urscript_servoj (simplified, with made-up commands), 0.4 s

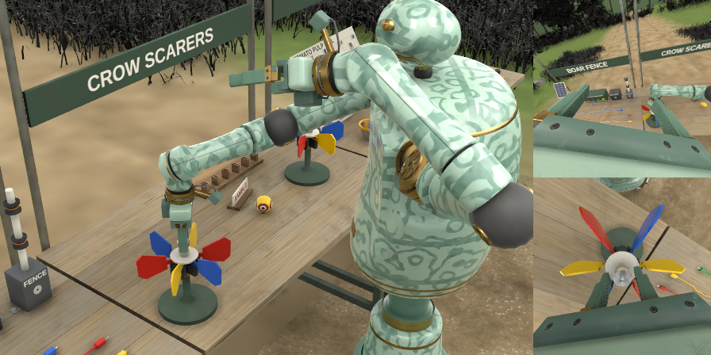R joints 64 2 -62 53 89 -112 75, 542 -44 198, 0 1 -100, -9 100 1, 41. L joints 35 110 20 130 -81 55 -14, 348 257 736, 84 -45 -32, -55 -73 -42, 110. Torso joints 470. Base. Camera 299 1385 1221, 3 -86 -51, -100 -3 0
right: servoj([1.1152, 0.0352, -1.0816, 0.9317, 1.5451, -1.9568, 1.3087])
right: rq_move(159)
left: servoj([0.6042, 1.9202, 0.3538, 2.2720, -1.4109, 0.9666, -0.2380])
left: rq_move(0)
set_torso([0.470])
set_base([0.000, 0.000, 0.0000])

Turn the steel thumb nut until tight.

right: servoj([1.1248, 0.0394, -1.1007, 0.9323, 1.5570, -1.9451, 0.4432])
left: servoj([0.6030, 1.9218, 0.3558, 2.2700, -1.4085, 0.9669, -0.2395])
set_base([0.000, 0.000, -0.0001])
